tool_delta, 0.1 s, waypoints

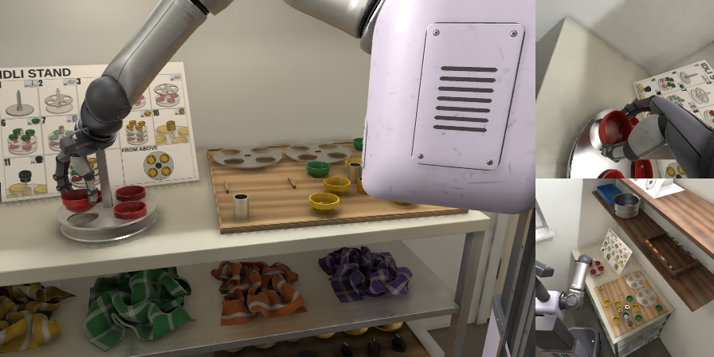R -335 305 726, 0 100 0, -86 0 51, 54, tips 13 6 105, 20 72 105, 5 73 106, -8 35 49. Base. Camera 384, 0 35 94, 100 0 0

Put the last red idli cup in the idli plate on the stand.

R500499533500500500484t501508500i500495500m500499500r500500500 B500500500
